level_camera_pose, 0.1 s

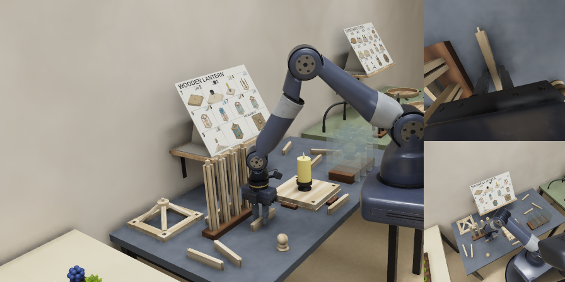R 99 722 1303, 0 100 0, 77 0 -64, 26. Base. Camera 1462, -3 31 95, 100 9 0
R525680576500600500577500436026 B500500500

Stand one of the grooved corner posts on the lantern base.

R525678576500600500577500436042
